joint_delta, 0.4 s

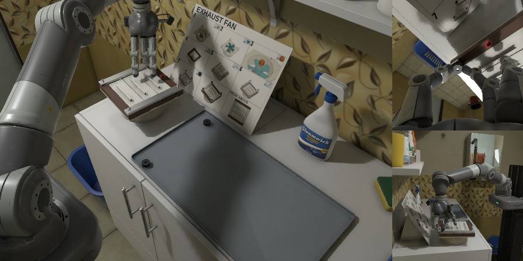R joints -37 66 -25 38 -9 100 132, 706 360 125, -6 -4 -100, -77 -63 7, 18, tips 0 -22 175, 30 101 174, 0 20 178, -30 99 175. Torso joints 782. Camera 26 -464 809, 53 47 -71, 65 -76 -2

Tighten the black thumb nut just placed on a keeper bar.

R500501499499501500506505t500496500i500500500m500503500r500500500
